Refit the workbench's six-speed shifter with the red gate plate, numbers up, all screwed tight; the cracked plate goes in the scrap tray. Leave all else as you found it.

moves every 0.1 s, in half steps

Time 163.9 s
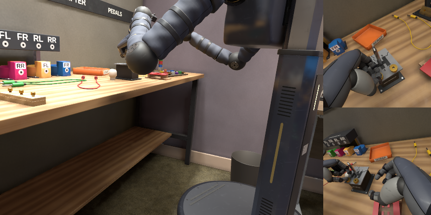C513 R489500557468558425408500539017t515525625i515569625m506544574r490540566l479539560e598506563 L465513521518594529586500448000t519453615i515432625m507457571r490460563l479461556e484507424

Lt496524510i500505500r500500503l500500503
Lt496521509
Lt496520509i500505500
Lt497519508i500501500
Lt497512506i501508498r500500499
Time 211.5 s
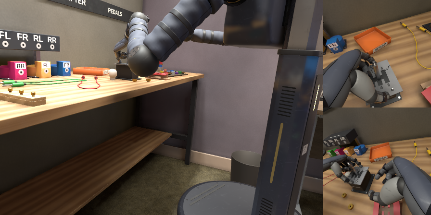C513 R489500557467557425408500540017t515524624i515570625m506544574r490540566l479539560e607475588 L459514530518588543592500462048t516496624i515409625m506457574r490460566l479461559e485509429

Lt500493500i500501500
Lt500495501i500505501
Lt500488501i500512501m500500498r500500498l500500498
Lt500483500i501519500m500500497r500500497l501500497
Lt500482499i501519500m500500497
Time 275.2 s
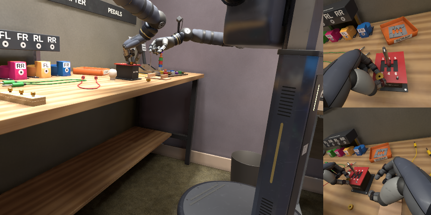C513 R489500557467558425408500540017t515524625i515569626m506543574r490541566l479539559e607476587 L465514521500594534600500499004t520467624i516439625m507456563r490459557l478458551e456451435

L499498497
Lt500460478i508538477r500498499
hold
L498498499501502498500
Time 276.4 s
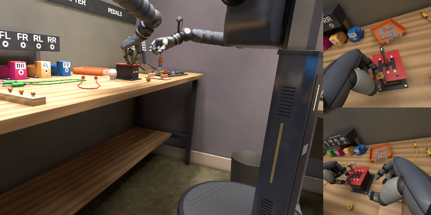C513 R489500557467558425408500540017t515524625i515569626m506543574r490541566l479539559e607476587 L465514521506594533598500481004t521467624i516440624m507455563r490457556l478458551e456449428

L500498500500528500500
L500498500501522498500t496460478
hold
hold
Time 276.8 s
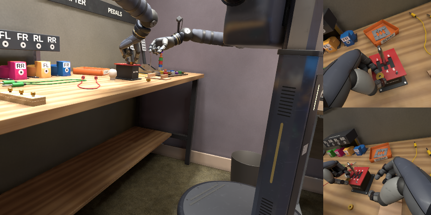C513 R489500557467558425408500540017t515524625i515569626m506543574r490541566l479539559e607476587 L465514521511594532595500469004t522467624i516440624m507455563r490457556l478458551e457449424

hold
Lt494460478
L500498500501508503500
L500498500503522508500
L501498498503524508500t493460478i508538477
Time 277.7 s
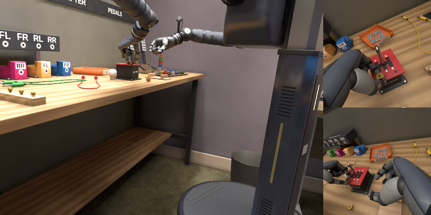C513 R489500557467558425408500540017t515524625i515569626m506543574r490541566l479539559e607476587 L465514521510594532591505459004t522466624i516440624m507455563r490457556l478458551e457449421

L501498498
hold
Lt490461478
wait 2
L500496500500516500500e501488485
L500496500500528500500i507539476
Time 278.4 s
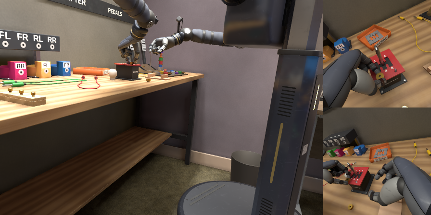C513 R489500557467558425408500540017t515524625i515569626m506543574r490541566l479539559e607476587 L465514521512594531588504452004t521466624i516440624m507455563r490457556l478458551e457448420

L500496500502520501500
hold
L502496501501504498500
hold
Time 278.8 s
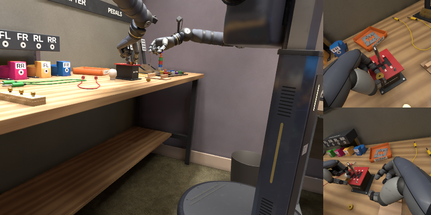C513 R489500557467558425408500540017t515524625i515569626m506543574r490541566l479539559e607476587 L464514521515594531585504448004t521466624i516440624m507455563r490457556l478458551e458448418

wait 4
L504496500
hold
hold
Lt494469485i506531484
Lt496489496i502512496
Lt500501500i500499500
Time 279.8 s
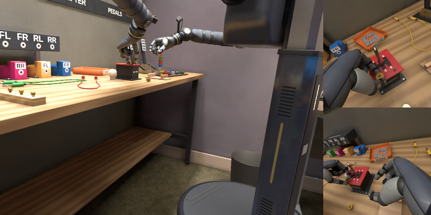C513 R489500557467558425408500540017t515524625i515569626m506543574r490541566l479539559e607476587 L465513521515594531585504448004t521466624i516439624m507455563r490457556l478458551e458448418

Lt500502500i500498500
Lt499503500i500498500
Lt499504500i500498500
Lt500504500
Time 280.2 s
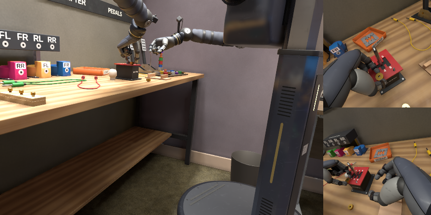C513 R489500557467558425408500540017t515524625i515569626m506543574r490541566l479539559e607476587 L465513521515594531585504447009t521470624i515435625m507455563r490457556l478458551e458448417

Li500499500
L498500499498498499500
L500500500497484497500
L502500501496472494500t498502500m500501503r500501502l500501501
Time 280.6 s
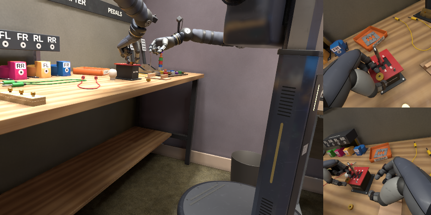C513 R489500557467558425408500540017t515524625i515569626m506543574r490541566l479539559e607476587 L465513521515594531587503451012t521472624i515434625m507455563r490457556l478458551e457448419

L502500501498468495500t496502500m500501507r500503503l500500503
L502500501499466497500t495502500m500502507r500502506l500501504
L503500499498466499500i500499500m500500504r500501504l501502506e496502539
L503500499500466500500m499499504r500500503
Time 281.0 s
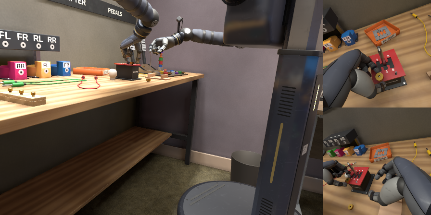C513 R489500557467558425408500540017t515524625i515569626m506543574r490541566l479539559e607476587 L465513521509594533597500475014t517474624i515433625m507457570r490459561l478459555e456449426

L503498499500466500500r500500502l500501502
R500498500 L503500499499466502500t499500500m500501503r500500502l500500502
L504500501499466502500m500500502r500500502
L503500503500466500500m500500502r500500502e501502548
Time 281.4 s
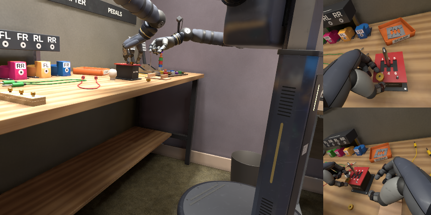C513 R489500557467558425408500540017t515524625i515569626m506543574r490541566l479539559e607476587 L465513521499594534600500501014t516474624i515432625m506457573r490459563l478461558e456451435

L502500501500466500500r500500502
L503500499500470500500r500500502
L503500499498482499500
R500500500
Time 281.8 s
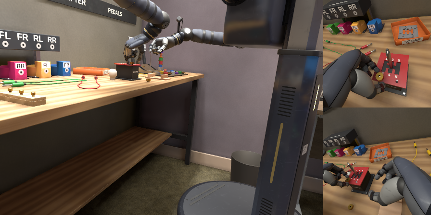C513 R489500557467558425408500540017t515524625i515569626m506543574r490541566l479539559e607476587 L466513521493594533598500522015t515474624i515432625m506456574r490460566l478460559e456452442

hold
L500500500
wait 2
L500502500
L497504501
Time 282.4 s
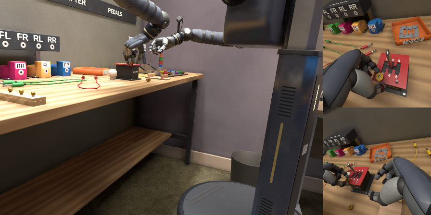C513 R489500557467558425408500540017t515524625i515569626m506543574r490541566l479539559e607476587 L465513521493594533598500522015t515474624i515432625m506456574r490460566l478460559e456452443

hold
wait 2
Lt500497500i500504500
hold
hold
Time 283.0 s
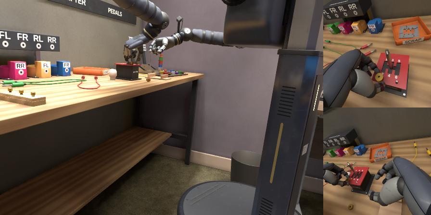C513 R489500557467558425408500540017t515524625i515569626m506543574r490541566l479539559e607476587 L465513522493594533598500522010t516472624i515436625m506456574r490460566l478460559e456452443

Lt499497500i500504500
Li500504500
Li500504500
Lt501496499i501506498
Lt503479493i504521492m500500498r500500498l501500499
Lt505465484i507534482m500500497r500500497l501500497
Lt505460480i508538478
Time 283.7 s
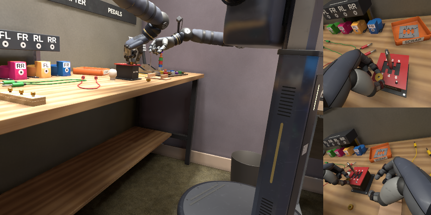C513 R489500557467558425408500540017t515524625i515569626m506543574r490541566l479539559e607476587 L465514522493594533598500522005t516468623i517440625m506456572r490460564l479460557e456452443

Li507538477m500500497r500500497
L501498496m500500497r500500497l500500498
L500498494t505462480m500500497l500500498
L500498494500498500500m500500497r500500497l500500498
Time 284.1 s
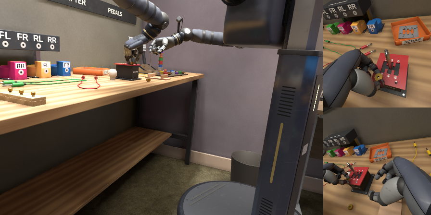C513 R489500557467557425408500540017t515524625i515569626m506543574r490541566l479539559e607476587 L465514522493594533598500522004t516467623i516440625m506456569r490460560l479460555e456452443

L500498494499504502500m500500497l500499498
L500500494499518504500m500500497r500499497l500499498
L498500493500528504500
L498498493501532503500m500500497l500499498e498488461
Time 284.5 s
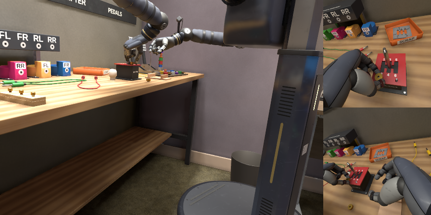C513 R489500557467557425408500540017t515524625i515569626m506543574r490541566l479539559e607476587 L465514522495594534600502507004t519467623i516440625m506456565r491459558l479459552e456452439

L498498493499526502500t502462480r499499498
hold
L500498496500504500500m500499499r499499499
hold
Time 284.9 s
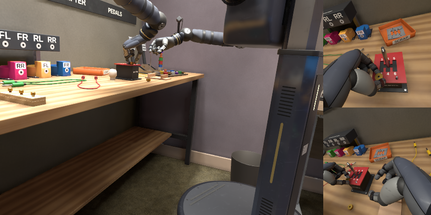C513 R489500557467557425408500540017t515524625i515569626m506543574r490541566l479539559e607476587 L465514522498594534600503498004t520467623i516440624m506456563r490458556l478458551e456450435

hold
Lt498478491i504523490
Lt500498499i501502499m500501500
Lt500501500i499499500
Lt500502500i497497500
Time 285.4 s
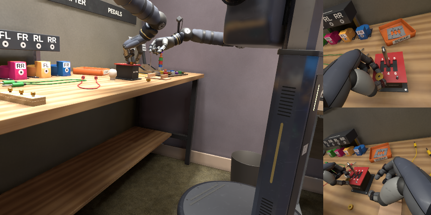C513 R489500557467558425408500540017t515524625i515569626m506543574r490541566l479539559e607476587 L465514521498594534600503498007t520469624i518438625m506456563r490458556l478458551e456450435

Lt500503500i499497500
Li499498500
L500498500501500498500
L501498503500498496500i499501500
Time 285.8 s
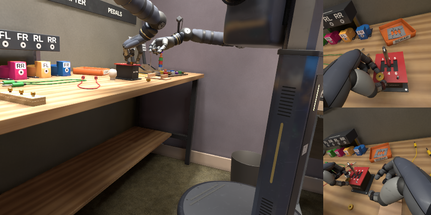C513 R489500557467558425408500540017t515524625i515569626m506543574r490541566l479539559e607476587 L465513521498594534600502498011t520472624i516436625m506456563r490458556l478458551e456450434

L499500502500496496500t497501500i499500500m500500505r500500503l500501501
L499500502t496501500i499499500m500500506r500501504l501502505
Li500498500m500500505r500502508l500501504
Ll500501503
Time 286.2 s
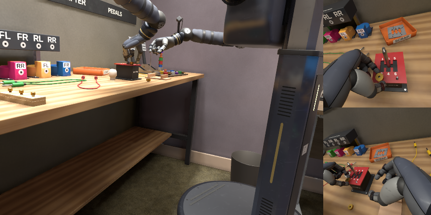C513 R489500557467558425408500540017t515524625i515569626m506543574r490541566l479539559e607476587 L465513521500594534600500500012t517472624i515434625m507456568r490459561l478460555e456450435

Lt499501501m500500502l500500502
Lt498497501i500504500m500500506r500500503l501501504
Li500504500
Lt499495500
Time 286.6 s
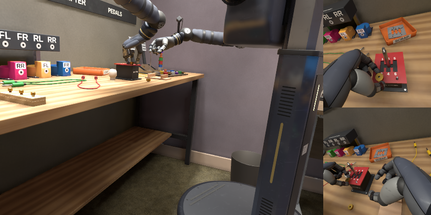C513 R489500557467558425408500540017t515524625i515569626m506543574r490541566l479539559e607476587 L465513522500594534600500500011t516472624i515435625m507457572r490460565l478461558e456450435

Lt500495500i500504500
Lt500499500i500504500
Lt501486496i502513496m500500499r500500499l500500499
Lt503470487i505527487m500500497r500500497l500500498
Lt506457477i509539477l501500497
Li508537477m500500497r500500497
Li508538477m500500497r500500497l501499497
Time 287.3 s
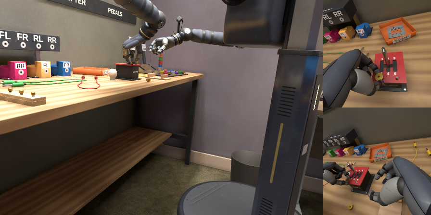C513 R489500557467558425408500540017t515524625i515569626m506543574r490541566l479539559e607476587 L465513522500594534600500500004t514467624i516440625m507456571r490460563l479461557e456450435

L499500497i508538477m500500497r500500497
Lm500500497r500500497l500500498
L499500497500506500500m500500497r500499497l500500498
L498500495499518502500
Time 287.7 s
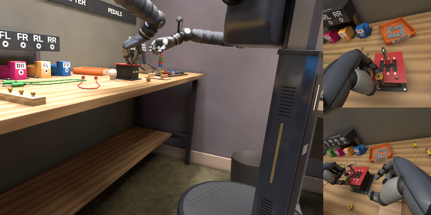C513 R489500557467557425408500540017t515524625i515569626m506543574r490541566l479539559e607476587 L465513522501594534600500497004t514467624i516439625m507456568r490460560l479461554e456450434

L498500495499528502500m500500497r500499497l500499498
L497500497499532502500
L497498497500526500500m500500497r500499498
hold
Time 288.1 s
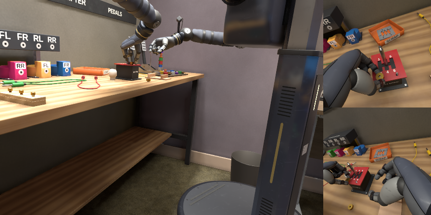C513 R489500557467558425408500540017t515524625i515569626m506543574r490541566l479539559e607476587 L465514521506594533598501479004t518467624i516440625m507456565r490459557l478460552e456449427

L498498499502504501500m500499498r500499499l500499499
hold
L501498498500500500500
Lt502459477r500499499
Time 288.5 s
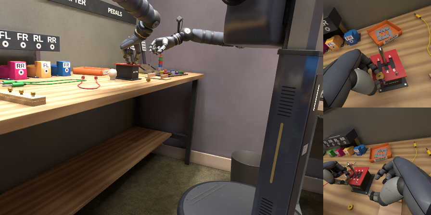C513 R489500557467558425408500540017t515524625i515569626m506543574r490541566l479539559e607476587 L465514521507594533597502475004t518467624i516440625m507455563r490458556l478459551e456449426

L500498500
L500498500500506500500
L498498499500522500500
L498498499500534500500e503486465
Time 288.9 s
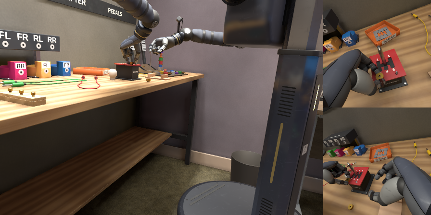C513 R489500557467558425408500540017t515524625i515569626m506543574r490541566l479539559e607476587 L465514521509594532595502468004t519467624i516440625m507455563r490457556l478459551e457449424

L497498501501536498500
L497498501501530498500t498460478i508538477
hold
L502498501500504500500
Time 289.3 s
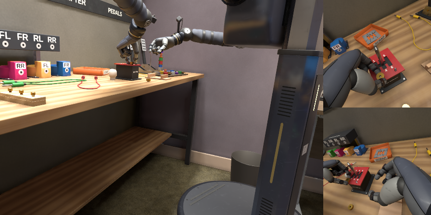C513 R489500557467558425408500540017t515524625i515569626m506543574r490541566l479539559e607476587 L464514521516594530587501450004t522467624i516440624m507455563r490457556l478459551e457447419

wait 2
Lt495459477
hold
L504496501
hold
Lt494459478i508538477
hold
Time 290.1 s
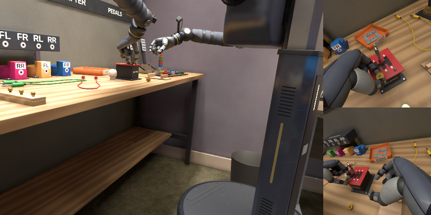C513 R489500557467558425408500540017t515524625i515569626m506543574r490541566l479539559e607476587 L464514521516594530587501451004t521467624i516440624m507455563r490457556l478459551e457447419

hold
L502496501500516500500
L502496501500528500500
L502496501501520498500t494460477i508539476
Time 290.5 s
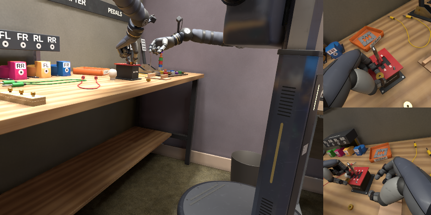C513 R489500557467558425408500540017t515524625i515569626m506543574r490541566l479539559e607476587 L464514521518594528582501442004t521466624i516439625m507455563r490457556l478459551e458447417

hold
Lt492460478
hold
R501500496 Lt497469486i506532484
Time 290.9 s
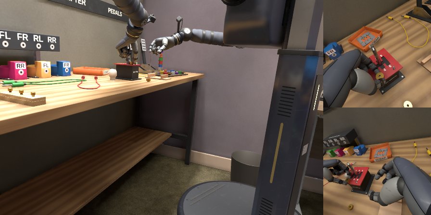C513 R489500557467558425408500540017t515524625i515569626m506543574r490541566l479539559e607476587 L465514521519594528580501440004t520466624i516439625m507455563r490457556l478459551e458447417

R499502476510498495500 Lt497489496i502512496
R495504453520496493500 Lt501501500i500499500
R493504435527494491500e467458509 Lt500502500i500498500
R492508426530492488500 L503496499500502500500t500503500i500497500
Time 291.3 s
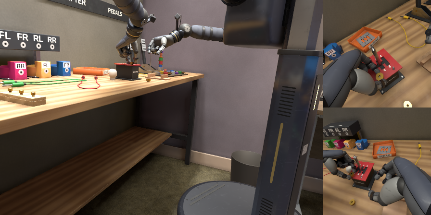C513 R488502546474571434407499536017t515524625i515569626m506543574r490541566l479539559e603471588 L465513521520594528580501440008t521469624i515436625m507455563r490457556l478459551e458447417

R491508424533492487500 L497486492t500504500i500497500
R489510423533492487500 L491476479t497508500i500493500m500501505r500500503l500500503
R489510423532492489500 L480468456t496506500m500501506r500501504l500501503
R488510425532492489500 L475466437t496504500i500497500m499500506r500502507l501502506
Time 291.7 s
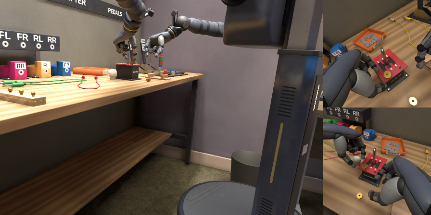C513 R486505530484587453405499530017t515524625i515569626m506543574r490541566l479539559e590465586 L462507515520594528580501440017t518476624i515429625m507456568r490458559l478459553e460445410

R490518432530494488500 L479472436508496495500t497501500m499500506r500501504l500501504
R494532444528494489500 L487480446517492489500m500500505r500500504l500500503
R497554464517496494500e464508477 L494488455523490485500m500501504r500500502l500500502
R498570482 L500490461528488483500t499500500m500500502r500500502
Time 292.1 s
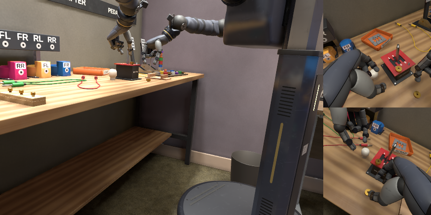C513 R485512520491594467404500527017t515524625i515569626m506543574r490541566l479539559e578464579 L460503504524589540583502444018t516476624i515430625m506456573r490459563l478460557e468446392

R500568494 L501492464529488481500r500500502
R502552501 L502494462529488481500m500500501r500500502l501500501
R500528500 L501494460529486481500
L502494460529486481500r500501501
